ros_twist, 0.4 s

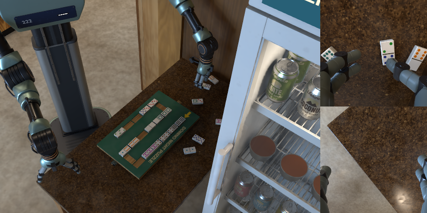R 580 -107 110, 0 0 -100, 0 100 0, 126, tips 0 -75 146, 12 74 147, -12 74 147. L 275 633 60, 0 0 -100, -58 81 0, 37, tips 0 28 145, 12 -27 146, -12 -27 147. Base. Camera 1368 40 1398, -59 20 -78, 32 95 0

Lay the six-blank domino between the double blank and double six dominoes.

right_twist: {linear: {x: 0.000, y: 0.000, z: 0.000}, angular: {x: 0.00, y: 0.00, z: 0.00}}
right_gripper: {position: 0.126}
right_thumb: {thumb_x: 0.000, thumb_y: 0.000, thumb_z: 0.000}
right_index: {index_x: 0.000, index_y: 0.000, index_z: 0.000}
right_middle: {middle_x: 0.000, middle_y: 0.000, middle_z: 0.000}
left_twist: {linear: {x: -0.074, y: 0.148, z: -0.011}, angular: {x: -0.01, y: 0.02, z: -0.53}}
left_gripper: {position: 0.037}
left_thumb: {thumb_x: 0.000, thumb_y: 0.000, thumb_z: 0.000}
left_index: {index_x: 0.000, index_y: 0.000, index_z: 0.000}
left_middle: {middle_x: 0.000, middle_y: 0.000, middle_z: 0.000}
cmd_vel: {linear: {x: 0.000, y: 0.000}, angular: {z: 0.000}}
